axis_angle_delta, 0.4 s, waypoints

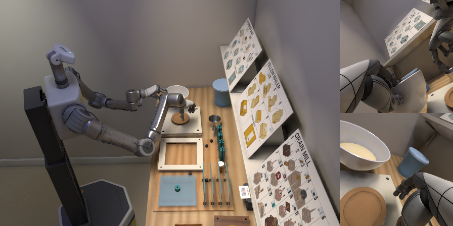R 740 -73 106, 3 5 -100, 89 44 5, 75, tips 11 4 134, 26 94 135, 6 97 136, -11 43 71. L 667 122 142, 75 -7 -66, -65 6 -75, 0, tips 18 -44 133, 26 -61 135, 7 -59 135, -11 -47 60. Base. Camera 139 -1575 1432, 24 74 -63, 93 -35 -6

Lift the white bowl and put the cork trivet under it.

right position: 4.2 -8.5 2.7; rotation: -0.04 -0.13 -0.99 15.4; gripper: 4.8; thumb: 0.3 1.6 0.0; index: 0.0 -1.1 0.0; middle: 0.1 -1.4 0.0; ring: 0.0 0.0 0.0
left position: -1.4 -6.0 0.0; rotation: -0.46 -0.59 -0.66 3.0; gripper: 0.0; thumb: 0.2 -3.1 -1.6; index: -0.3 1.3 -0.5; middle: -0.2 1.8 -1.1; ring: 0.0 0.1 0.0
